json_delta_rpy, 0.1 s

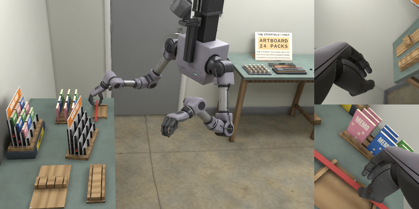R 521 -444 63, 0 0 -100, 92 -40 0, 26, tips 15 26 124, 22 67 126, 5 68 125, -13 68 122, -33 69 110. L 539 355 294, 55 22 -80, -83 24 -51, 14, tips 15 -32 124, 22 -62 125, 5 -61 125, -12 -62 122, -31 -63 110. Base. Camera 1383 1313 1189, -54 -68 -50, -80 60 6

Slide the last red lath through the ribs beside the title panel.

{"right": {"position": {"x": 0.0, "y": -0.2, "z": -1.8}}}
